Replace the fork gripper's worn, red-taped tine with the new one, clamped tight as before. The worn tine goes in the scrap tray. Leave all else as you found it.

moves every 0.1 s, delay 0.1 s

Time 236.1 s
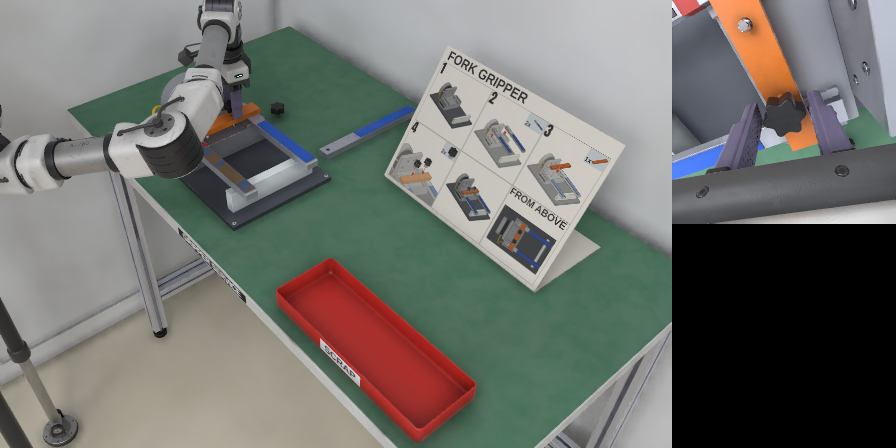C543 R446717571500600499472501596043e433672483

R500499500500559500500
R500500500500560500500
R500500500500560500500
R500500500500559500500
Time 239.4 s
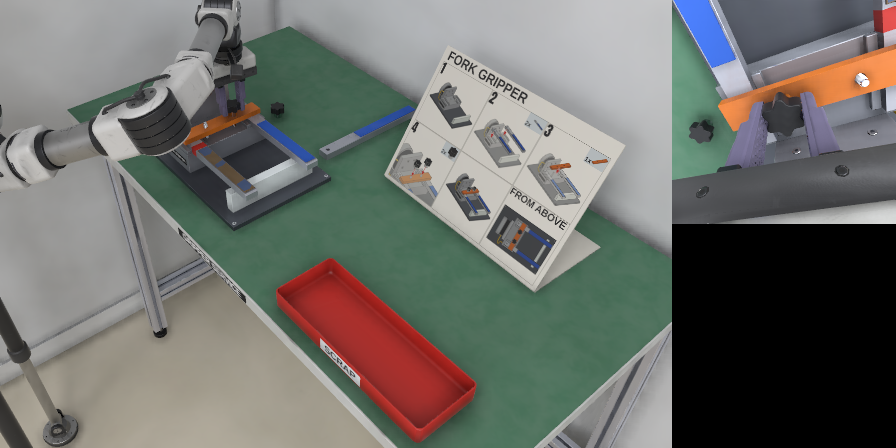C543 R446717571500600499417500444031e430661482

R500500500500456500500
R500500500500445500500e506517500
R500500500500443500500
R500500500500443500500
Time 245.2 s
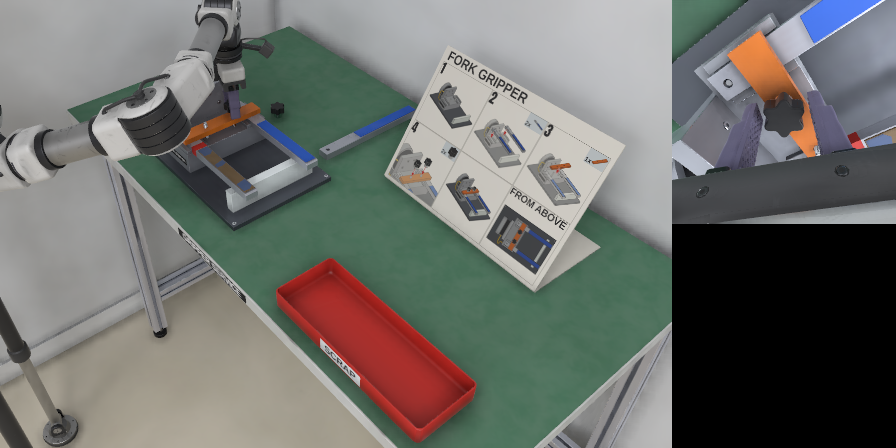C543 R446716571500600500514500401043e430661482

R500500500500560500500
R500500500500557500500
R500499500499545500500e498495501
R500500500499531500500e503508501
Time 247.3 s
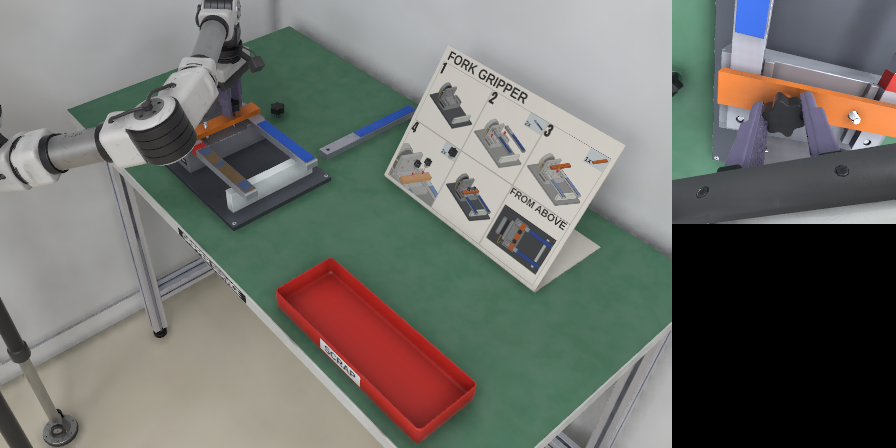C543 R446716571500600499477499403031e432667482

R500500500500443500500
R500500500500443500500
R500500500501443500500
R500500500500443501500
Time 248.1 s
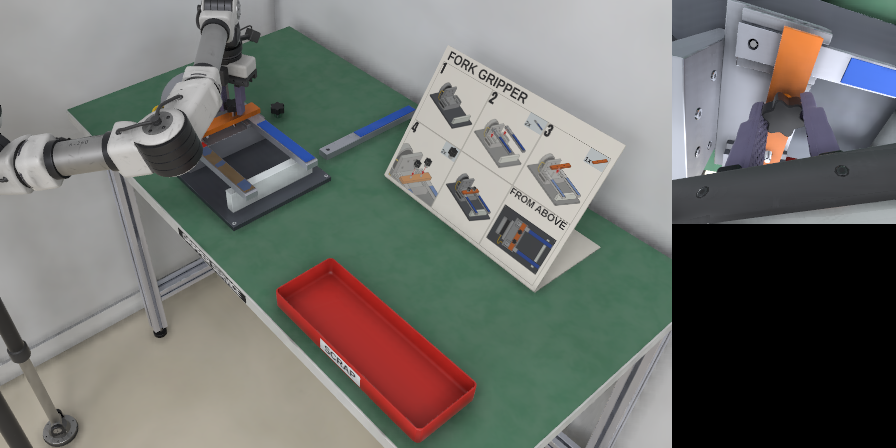C543 R446716571501600499596499471031e433672483

R500500500500443500500e500500500
R500500500500443501500e498492499
R500500500500443501500
R500500500500443500500
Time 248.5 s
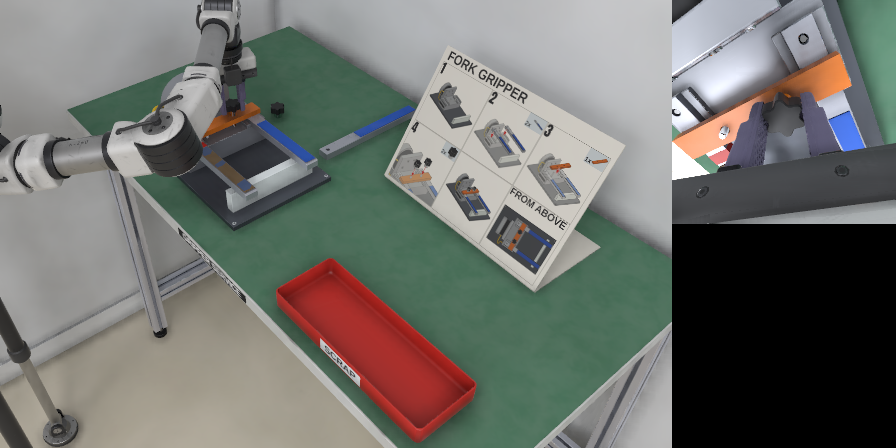C543 R446716571501600499582500557031e433672483

R500500500500443500500e501503501
R500500500500443501500e499495500
R500500500500443500500
R500500500500442500500
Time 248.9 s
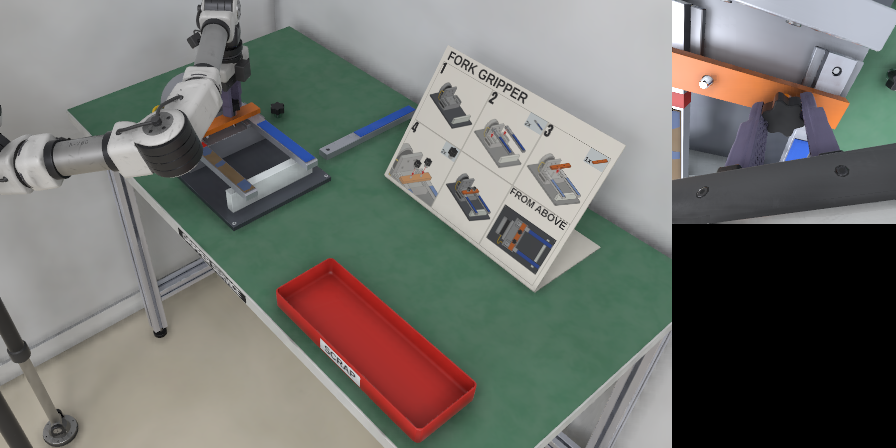C543 R446716571501600500516500599031e433673483

R500500500500442501500e500501501
R500500500500443500500e499495501
R500500500500443500500
R500500500500443500500
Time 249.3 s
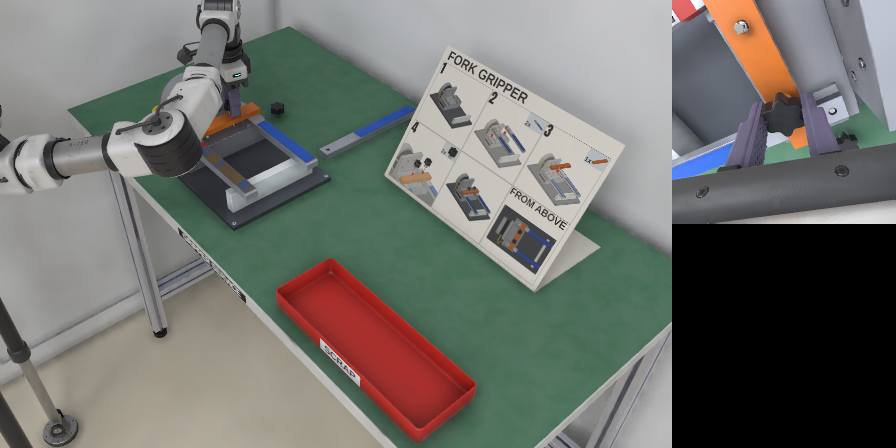C543 R446716571500600500439501579031e433673483

R500500500500447500500
R500500500500465500500
hold
hold
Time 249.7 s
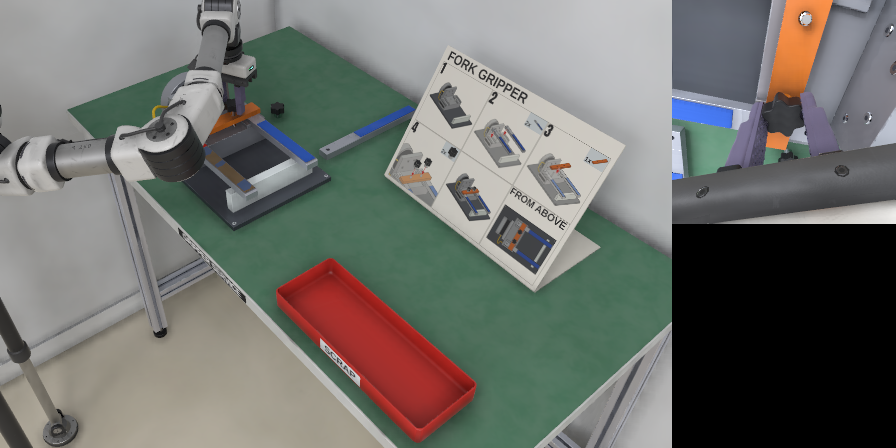C543 R446716571500600500408500540031e434676483

R500500500500500500500
R500500500500500500512
hold
hold
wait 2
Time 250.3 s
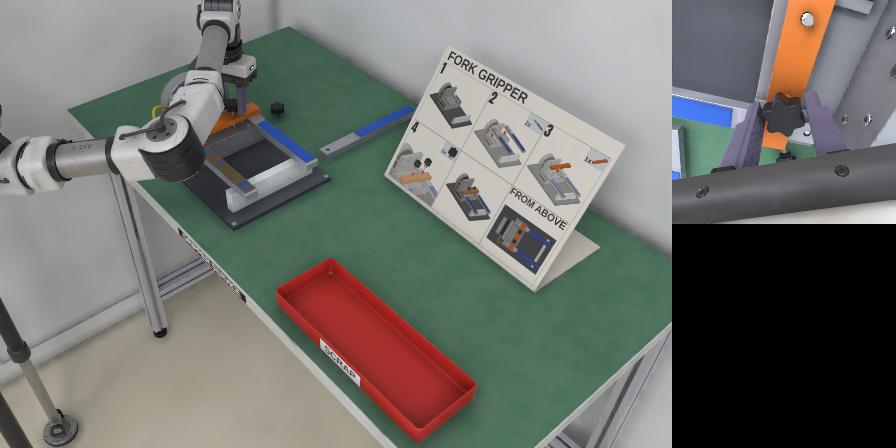C543 R446716571500600500408500540043e434676483

hold
R500500500500504500500
R500500500500523500500
R500500500500544500500
R500500500500556500500
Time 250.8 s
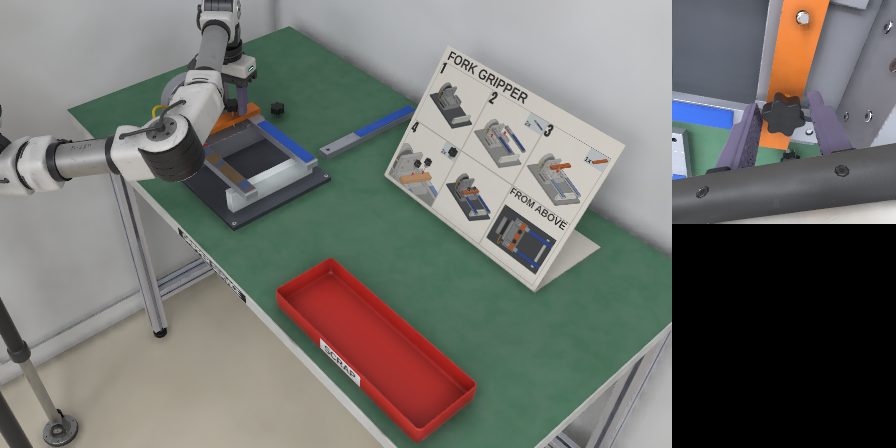C543 R446716571500600500414500550043e434675483

R500500500500559500500
R500500500500559500500
R500500500500559500500
R500500500500559501500
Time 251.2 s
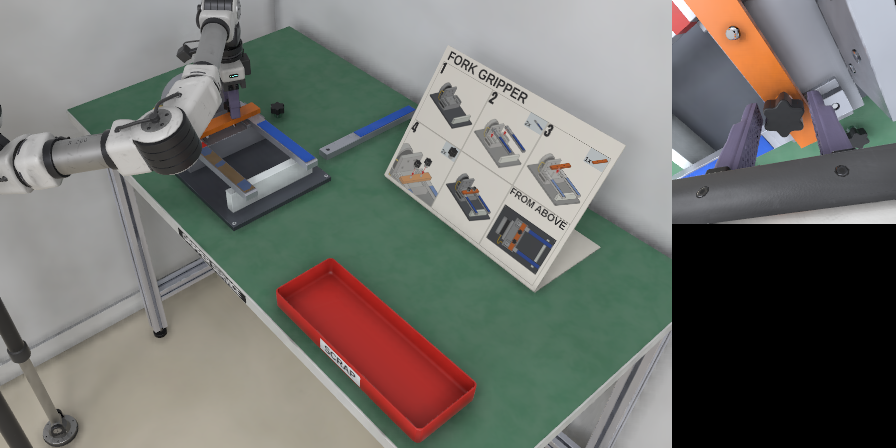C543 R446716571501600499487501599043e432670483

R500500500500560500500
R500500500500560500500e495484499
R500500500500559500500
R500500500500559500500
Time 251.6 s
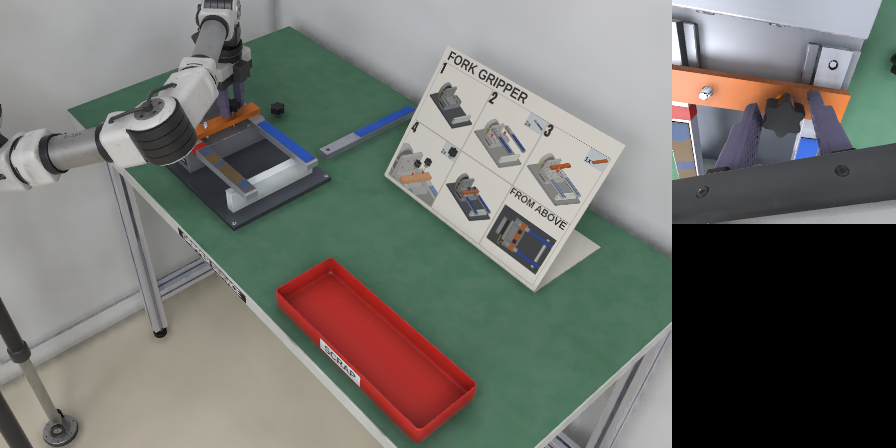C543 R446716571500600499565500576043e430663482

R500500500500559500500e499497499
R500499500500559500500
R500500500500559500500e498495500
R500500500500559500500e500501500
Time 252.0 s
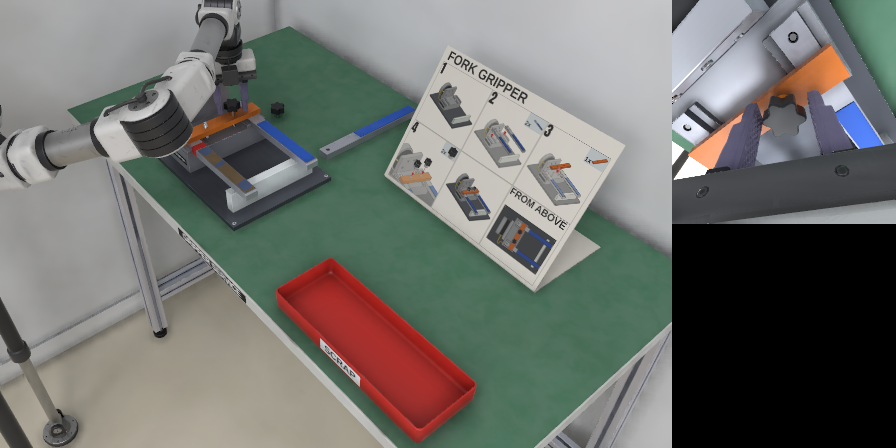C543 R446716571500600499600500503043e429661482

R500500500500559500500e500501499
R500500500500559500500e501503499
R500500500500560500500e501503500
R500501500500560500500
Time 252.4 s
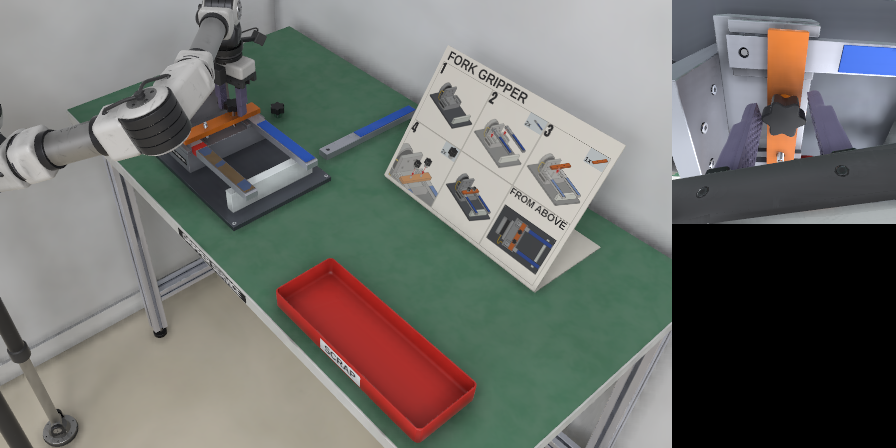C543 R446716571500600500569500428043e430662482

R500500500499559500500e499497501
R500499500499559500500e500499501
R500500500500559500500e501502500
R500500500500559500500e501503499
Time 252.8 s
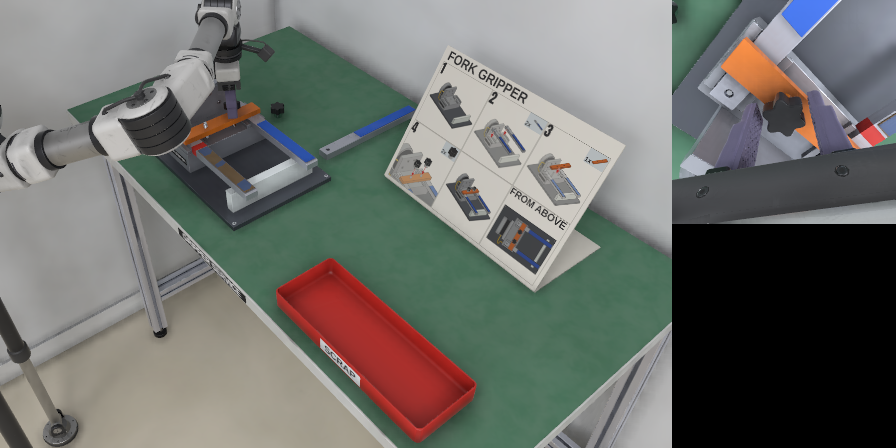C543 R446716571500600499492499400043e430661482

R500500500500557500500e500501500
R500500500500545500500
R500500500500531500500
R500500500500518500500
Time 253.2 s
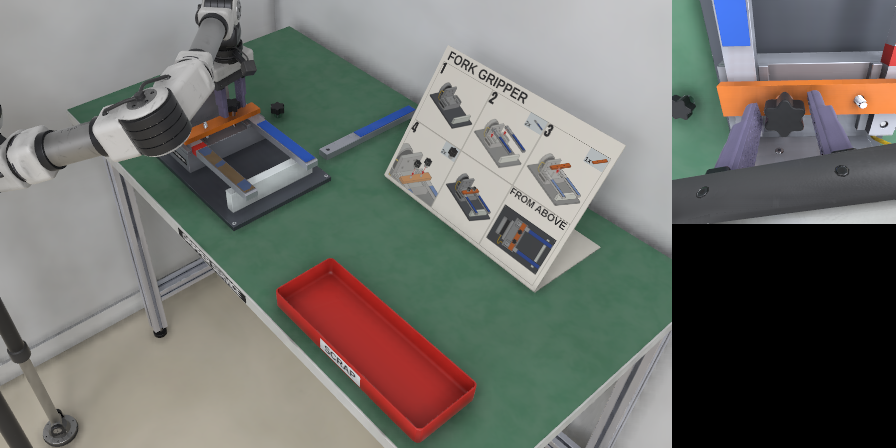C543 R446716571500600500429500429043e429660482

R500500500500511500500
hold
R499500500500502500500
hold
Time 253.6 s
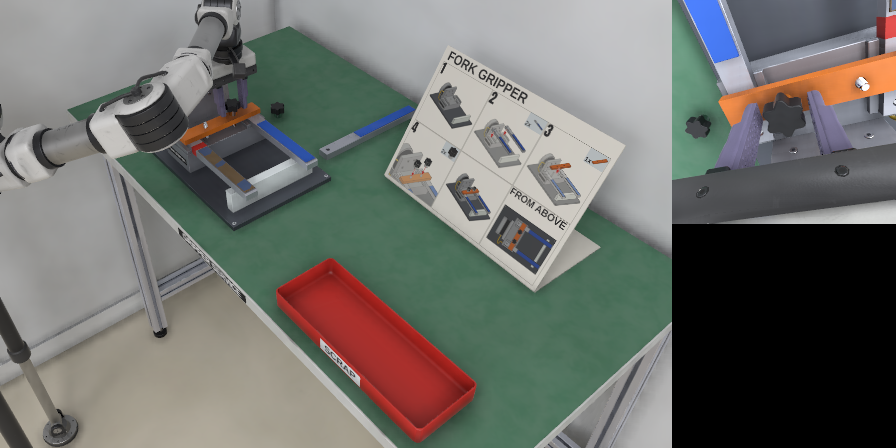C543 R446716571501600500420500440043e429659482

R500500500500500500460
R500500500500500500460
R500500500500500500460
R500500500500500500466
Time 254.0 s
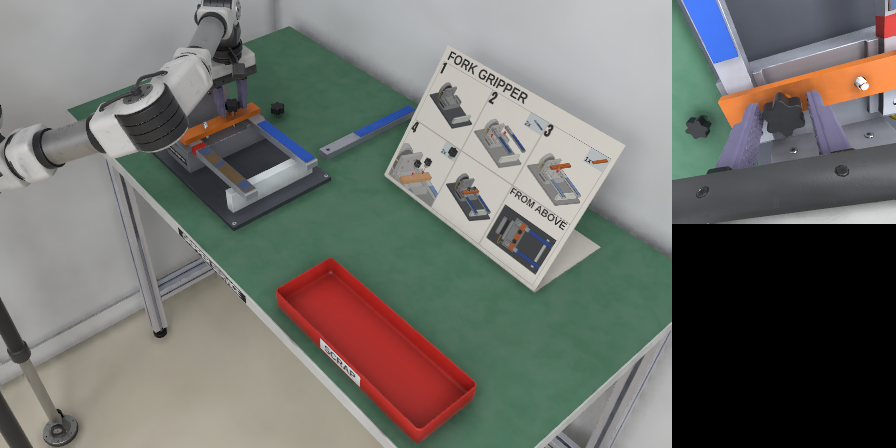C543 R446716571501600500420500440032e429659482

hold
hold
R500500500500488500500
R500500500500467500500
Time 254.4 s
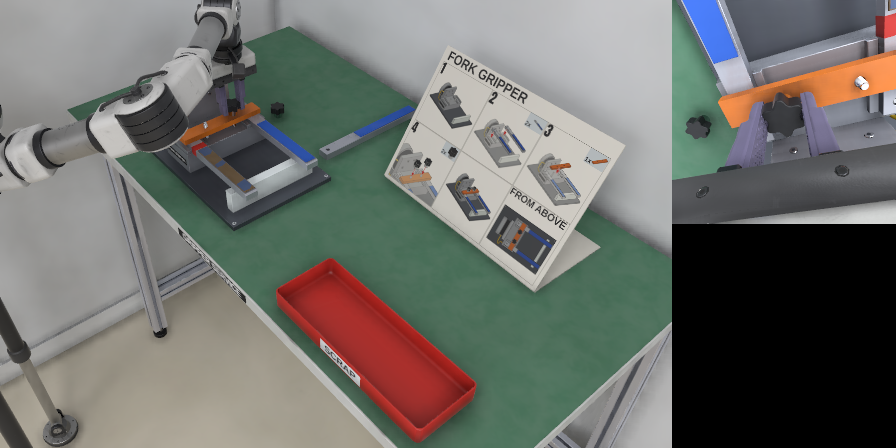C543 R446716571501600500423500436031e429660482

R500500500500452500500
R500500500500446500500
R500500500500445500500
R500500500500445500500
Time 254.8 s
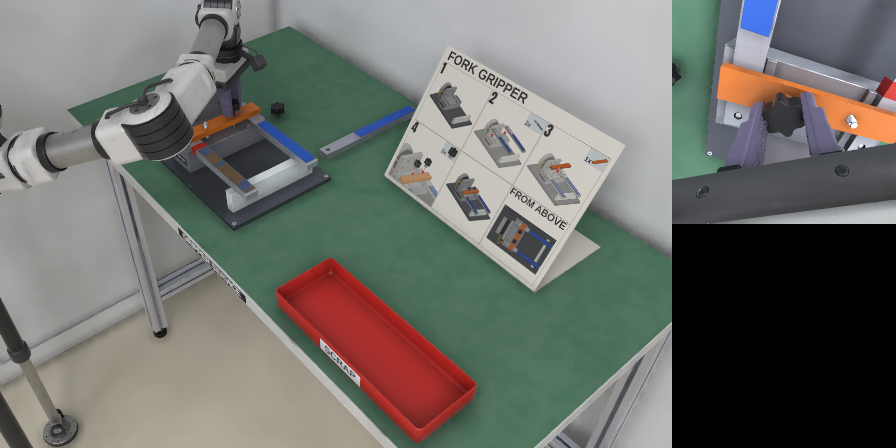C543 R446716571500600500484500401031e431665482

R500500500500445500500
R500500500500445500500
R500500500500445500500
R500500500500445500500
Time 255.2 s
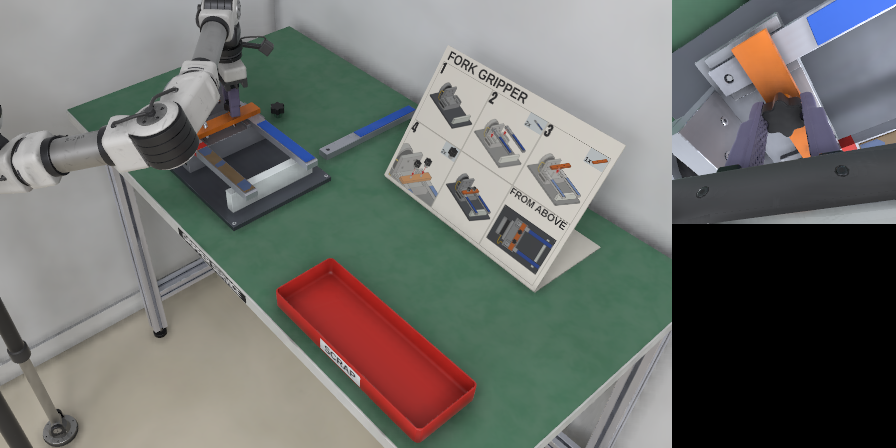C543 R446716571500600499558499418031e432670483

R500500500500445500500
R500500500500445500500e504515502
R500500500500445500500e501503500
R500500500500444500500e499495499
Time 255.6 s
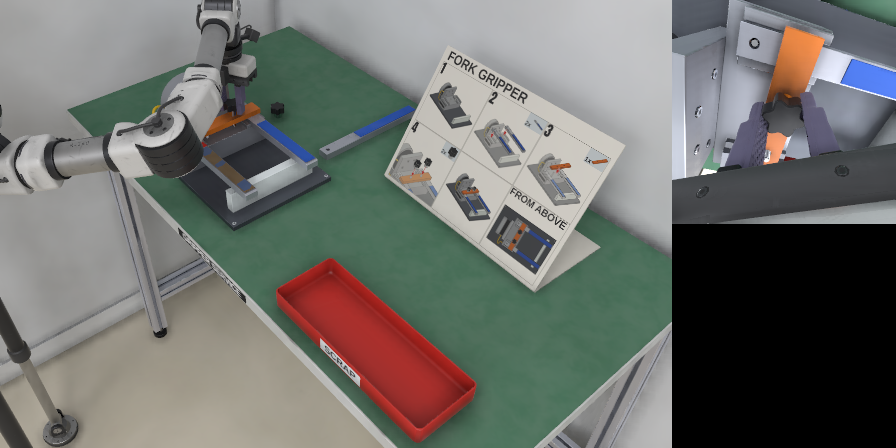C543 R446716571500600499598500482031e433673483

R500500500500445500500
R500500500500445500500
R500500500500445500500e501504501
R500500500500445500500e499496500
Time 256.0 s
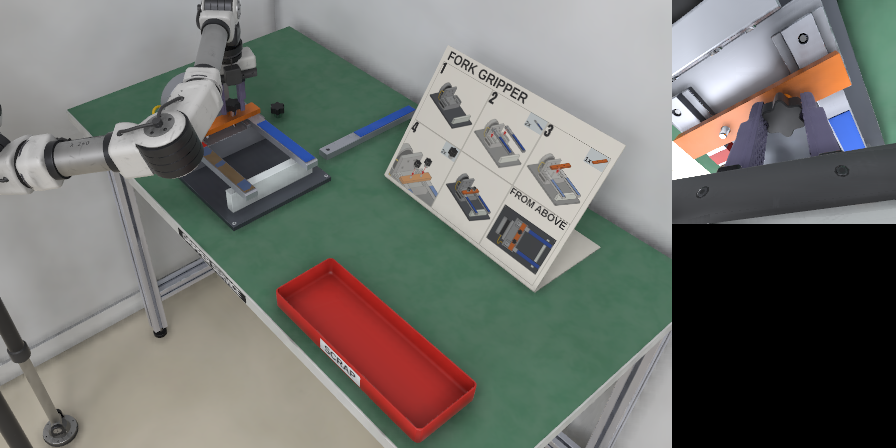C543 R446716571501600499583500556031e433674483

R500500500500445500500
R500500500500445501500
R500500500500444501500e500501500
R500500500500444500500e498492499
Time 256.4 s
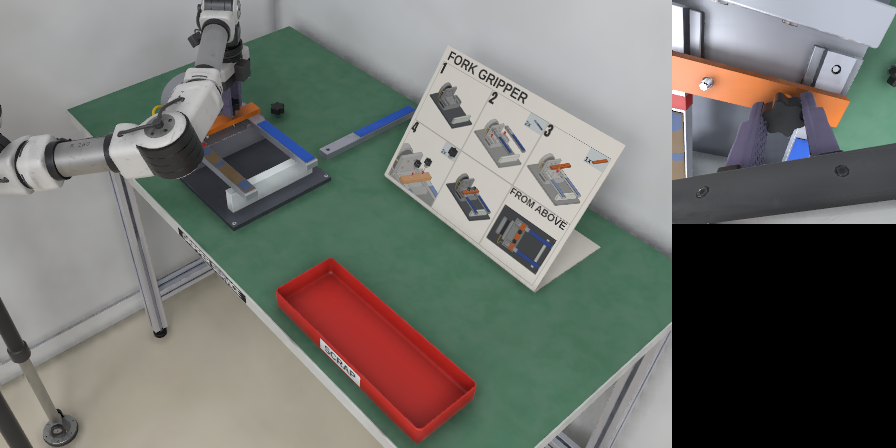C543 R446716571501600499529501596031e433674483

R500500500500445500500
R500500500500445501500
R500499500500457501500
R500498500500477500500
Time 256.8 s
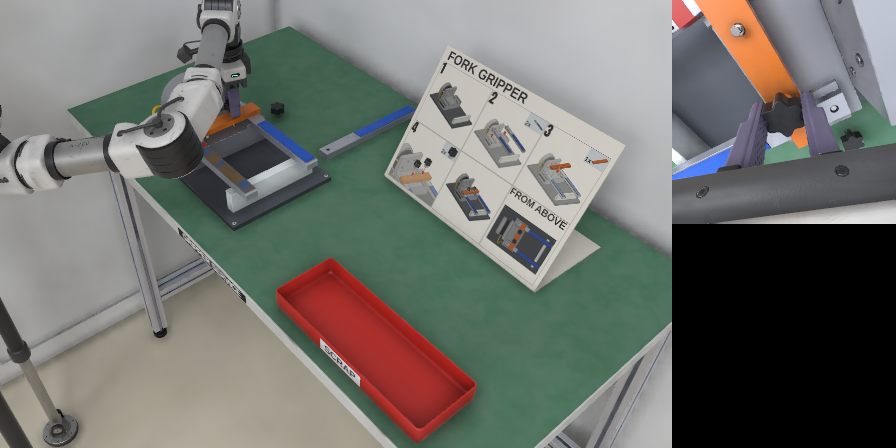C543 R446716571500600499454501589031e433674483

hold
R500498500
hold
hold
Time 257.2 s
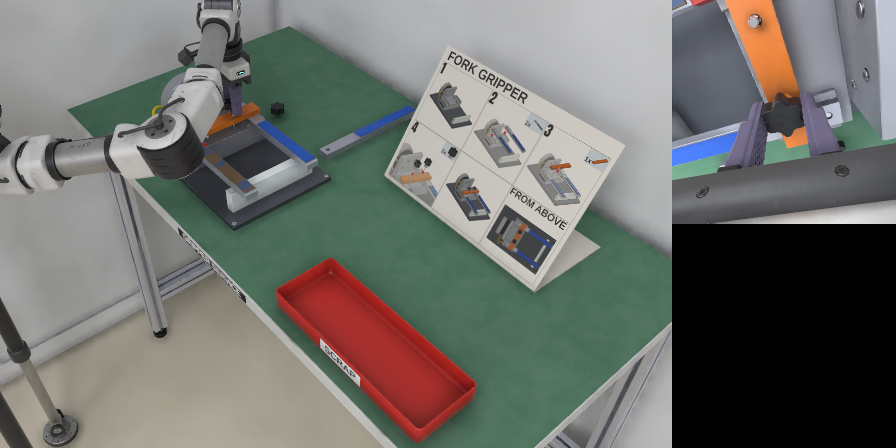C543 R446715571500600499444501583031e433674484

hold
R500495500e498492499
R501489501501502499500e496484498
R507485503504515496500
R515486506507529493500
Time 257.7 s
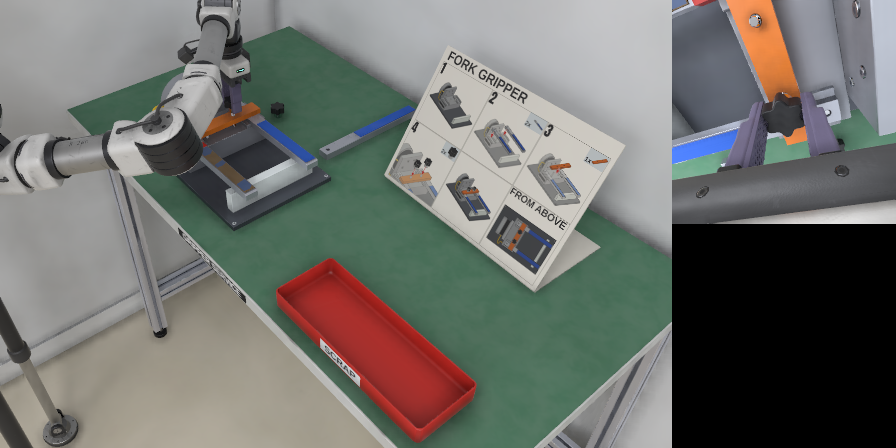C543 R447713571501600500445501583031e433671483

R521490509509537493500
R525494510509538495500
R527497510509539498500
R528500511508539500500
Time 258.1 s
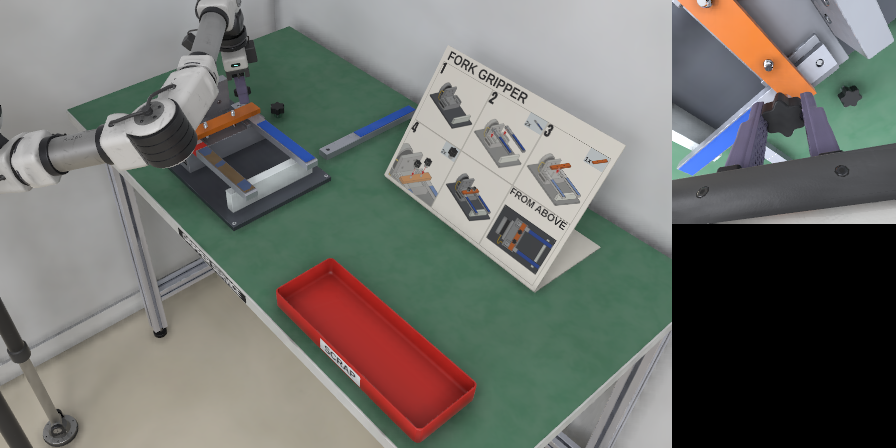C543 R456709575512599508494492600031e431666483

R528504511507539501500
R528506511506539502500
R528509510506539504500
R527512510506539505500
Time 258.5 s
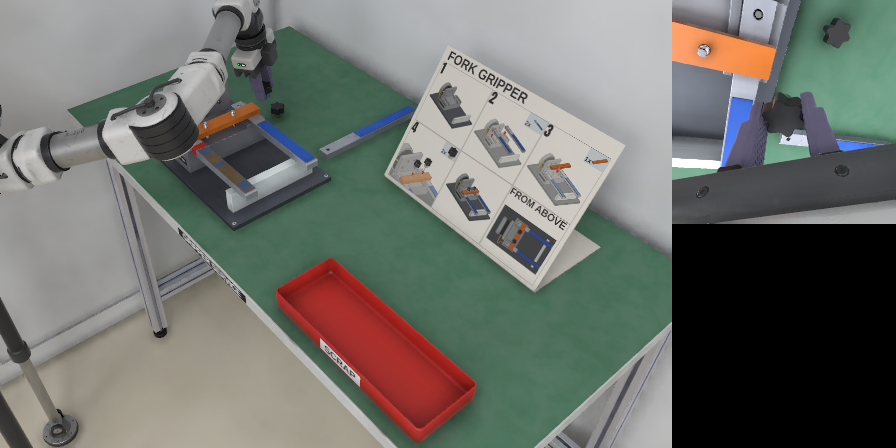C543 R467710579515598510548483586031e432667488

R526518509504539506500
R525523509502539507500
R522531508499538509500
R519538507497536511500
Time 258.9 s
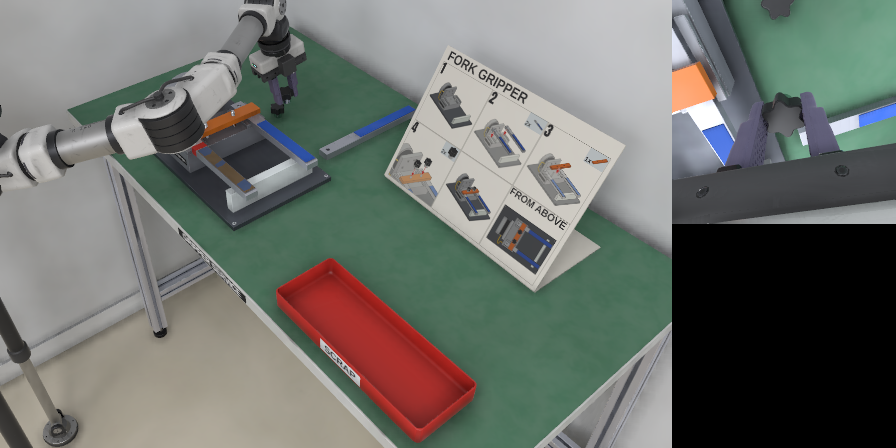C543 R478718583511599508587487547031e433671499

R512542504496529510500
R506539502496521507500
R502530500498511503500
R501520500499504501500
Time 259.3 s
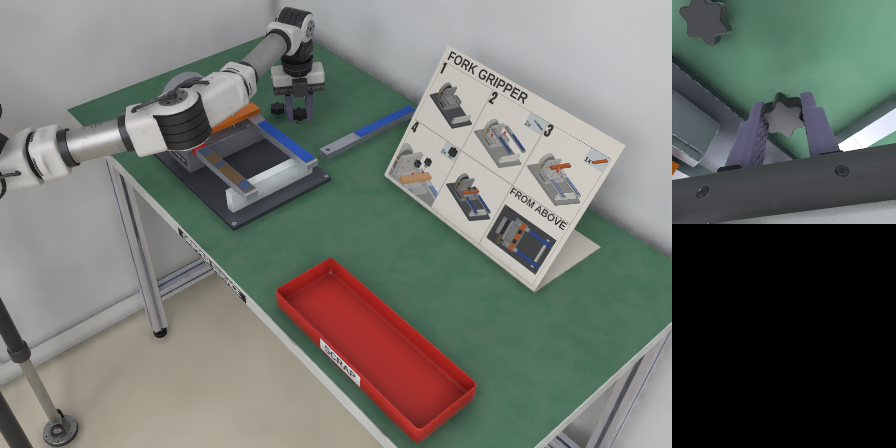C543 R482734584500600500599500511031e434680508

R500514500
R500509501
hold
hold
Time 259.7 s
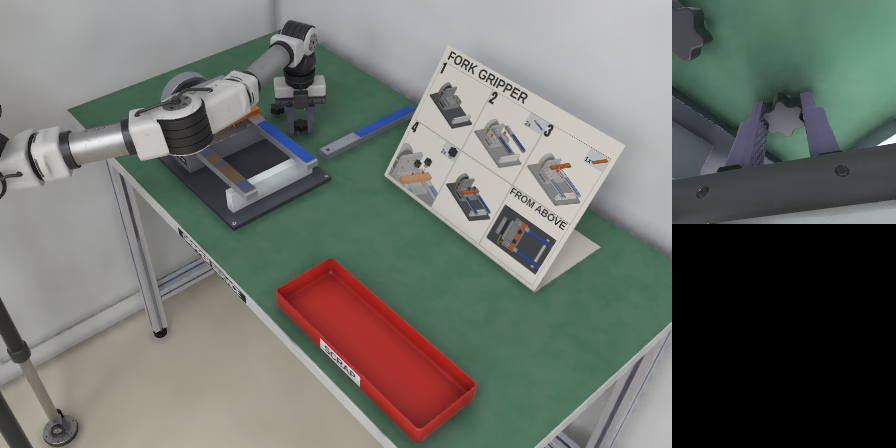C543 R482739584500600500600500510031e434681508

R500500500
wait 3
R500500500500500500519
hold
hold
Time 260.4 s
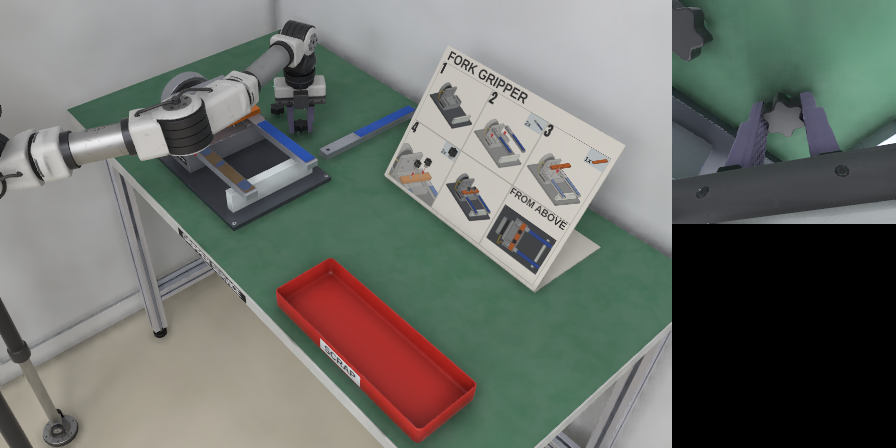C543 R482739584500600500599500510031e434681508

hold
hold
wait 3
R500498500
R500495500
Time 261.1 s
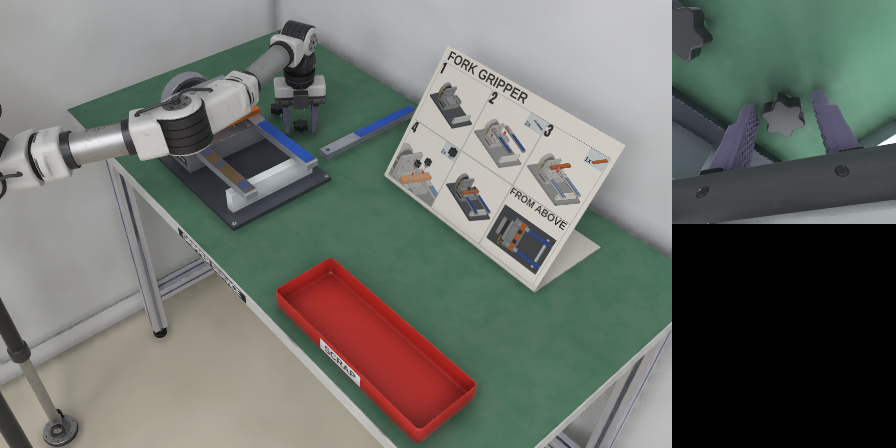C543 R482739584500600500599500510050e434681508

R500488500
R499480500501501499500
R498469500504504494500
R495461498508508489500
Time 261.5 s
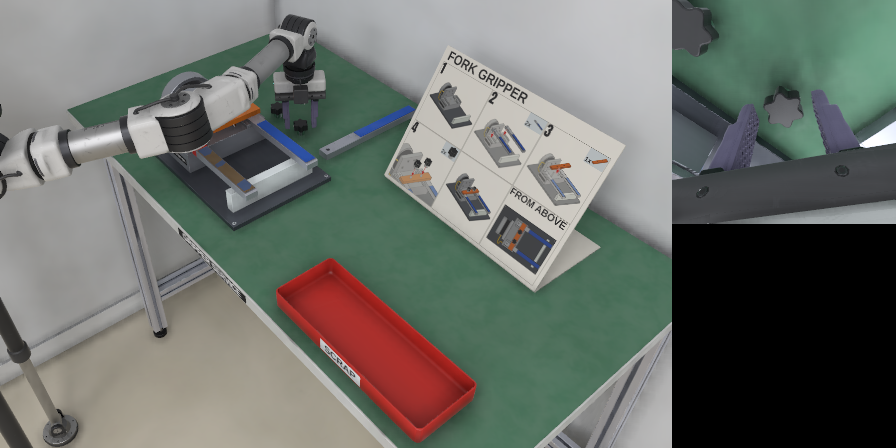C543 R482734584500600500600500510050e434679508

R488455494512513486500
R477455490515519485500
R463460484516524489500
R452469479515527495500e486477446
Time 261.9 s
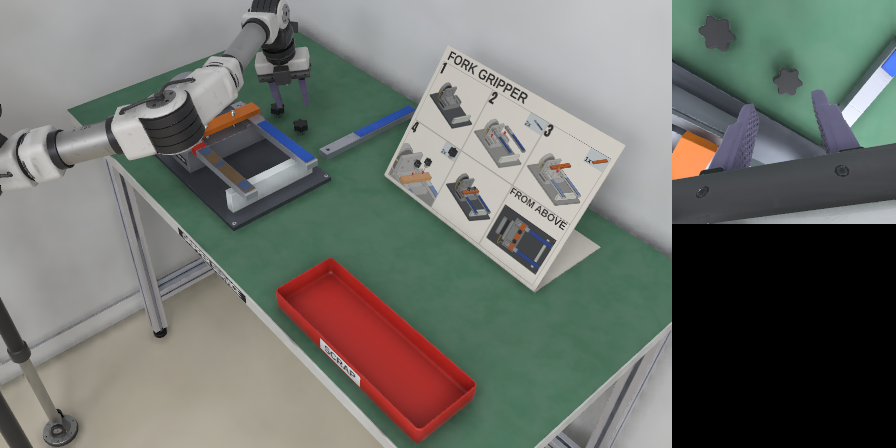C543 R475715581523596516597479486050e431664484

R446479475513529501500e490494454
R444487474512530505500e491500461
R446496475511529507500
R450503478511527506500
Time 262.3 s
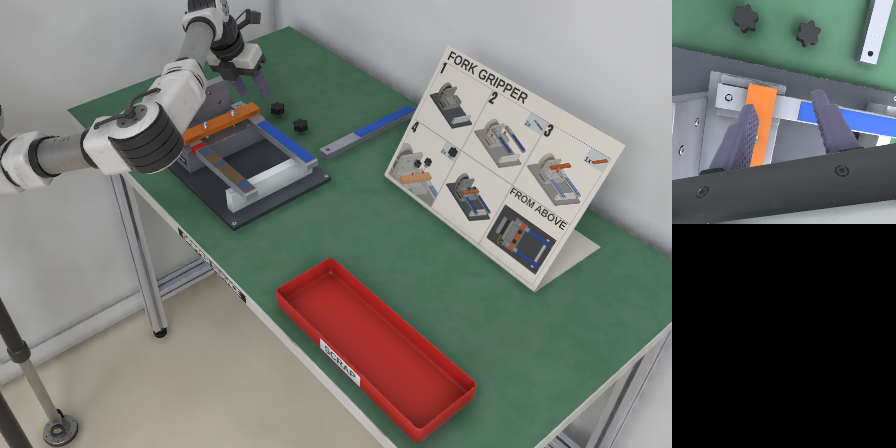C543 R454707571530593523583486445050e426661467

R463508484511522504500
R478511490510517502500
R490508495506509502500
hold
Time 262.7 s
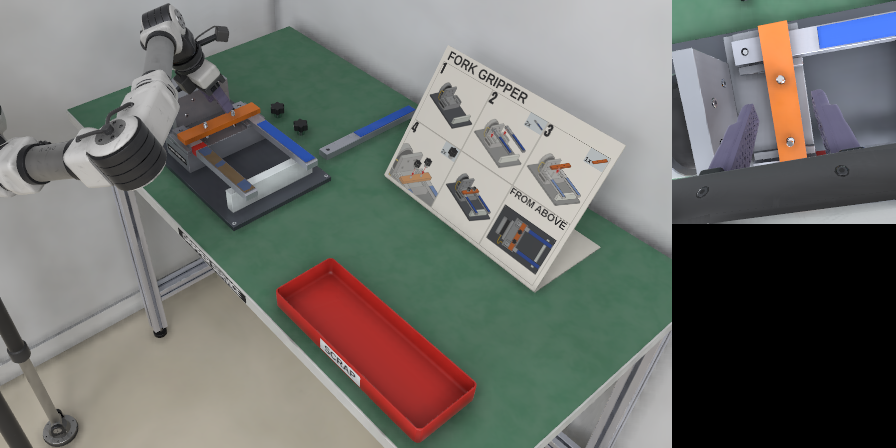C543 R440710565534590527564499423050e423661459

hold
R500501501
R500502501
R500509500
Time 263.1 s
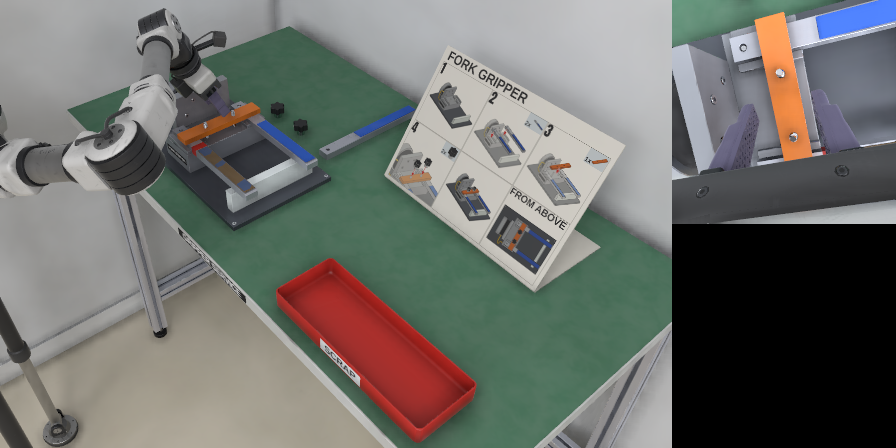C543 R440711565533590528564500423050e423662459

R501517500
R501521500
R500519501500501500500
R500514500
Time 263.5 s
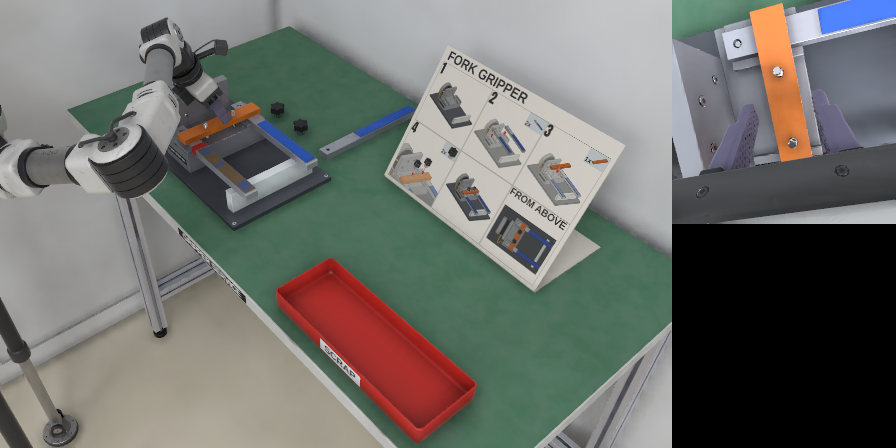C543 R440717565533590528563500423050e424665459

R499510500
R500505500
hold
hold
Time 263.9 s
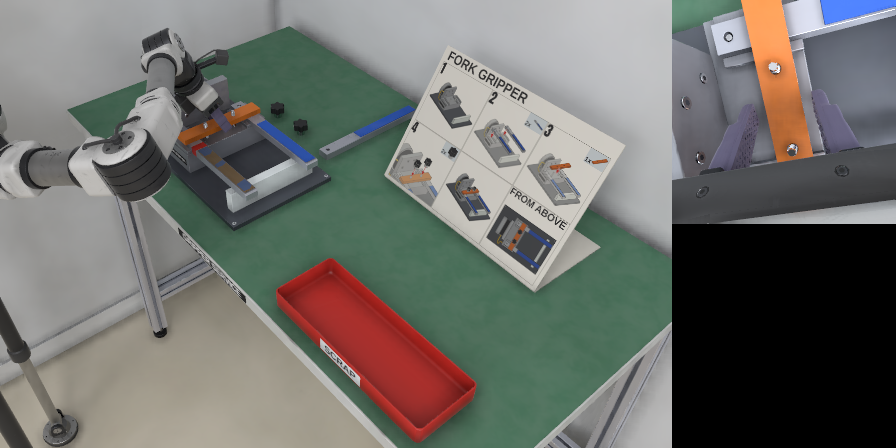C543 R440721566533590527563500422050e425665459

R500500500500500500460
R500500500500500500460
R500500500500500500460
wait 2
R500500500500500500466
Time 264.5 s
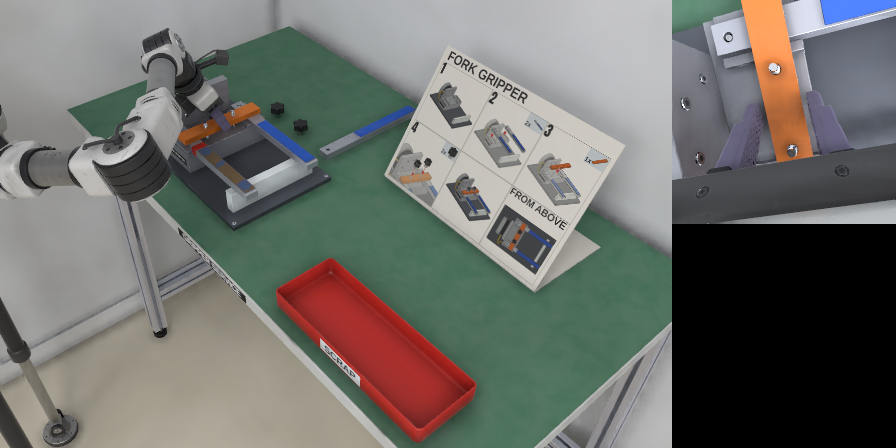C543 R440721566533590527563500422034e425665459

hold
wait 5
R500496500
R500490500
R500483500
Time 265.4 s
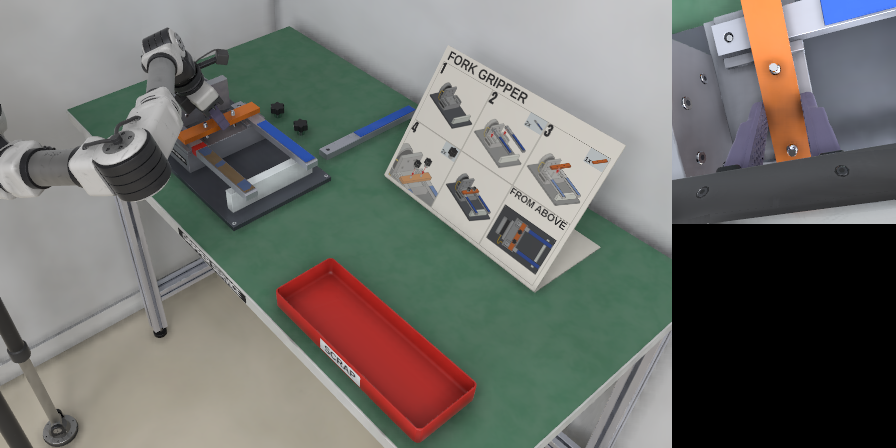C543 R440719566533590527563500422031e425665459

R502479500
R515481500499502500500
R530485502498504501500
R545490505499505501500
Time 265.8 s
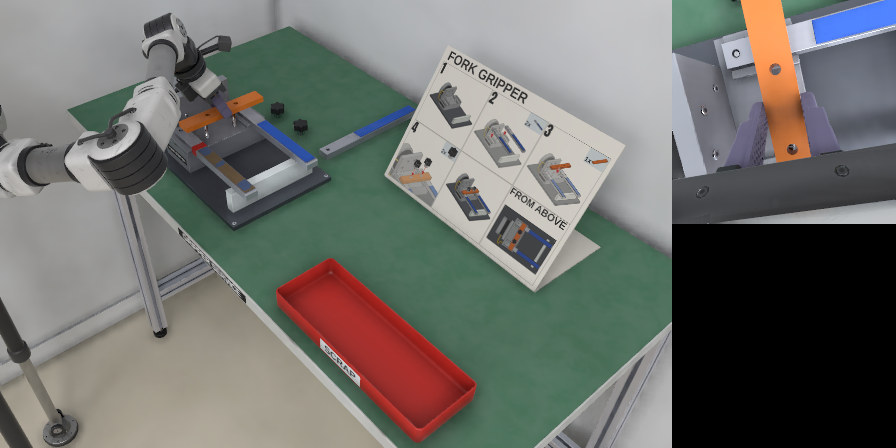C543 R444712566534591526562500421031e424662460

R555493508500505499500
R559496512501506498500
R558498518501506498500
R554500527503506499500
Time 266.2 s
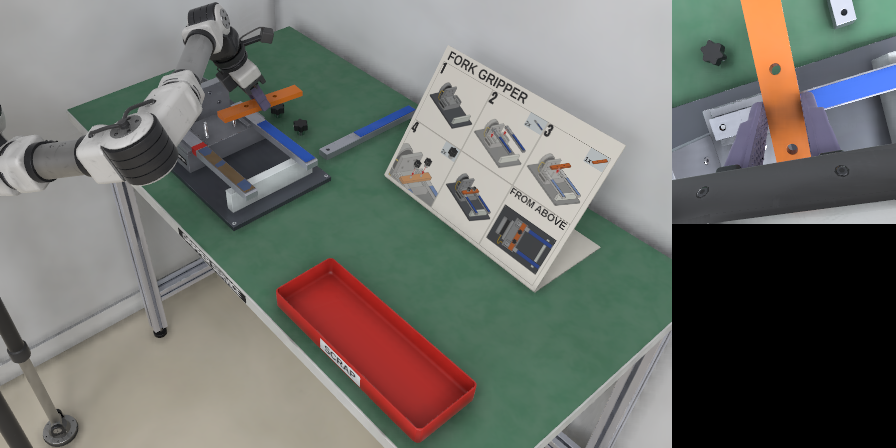C543 R469710571536591523554499416031e428664469

R547502536504506499500
R534506546506507500500
R519510554506507501500
R502513558506506501500
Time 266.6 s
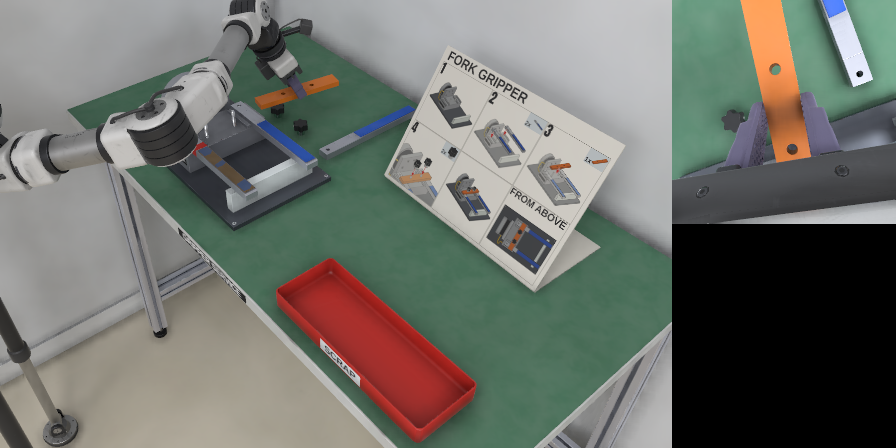C543 R483712588537590525546506412031e432668488

R491516559504505501500
R482519556502505501500
R477523553500505501500
R476528547497506500500
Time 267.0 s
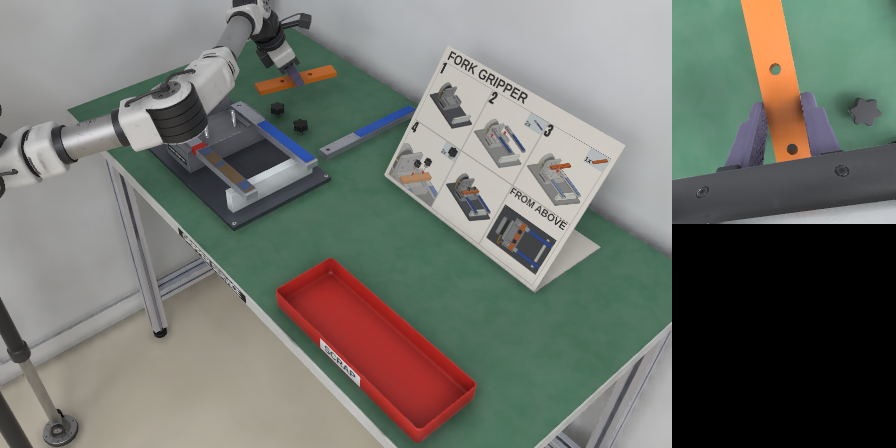C543 R478720610537589525540509409031e432672509

R477532540495506499500
R483534527494505498500
R490532515494503498500
R496526505496502498500
